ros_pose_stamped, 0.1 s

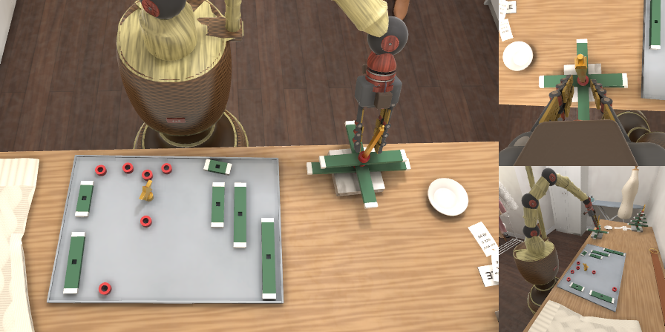R 449 526 139, 44 4 -90, 9 -100 0, 38. Base. Camera 955 174 1080, -43 5 -90, 3 100 4
pose: {position: {x: 0.4488, y: 0.5255, z: 0.1391}, orientation: {x: -0.973, y: -0.042, z: -0.227, w: 0.011}}
gripper: {position: 0.0377}
base: {forward: 0.0000, left: 0.0000, turn_left: 0.000}

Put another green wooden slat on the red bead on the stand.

pose: {position: {x: 0.4183, y: 0.5197, z: 0.1550}, orientation: {x: -0.973, y: -0.041, z: -0.227, w: 0.009}}
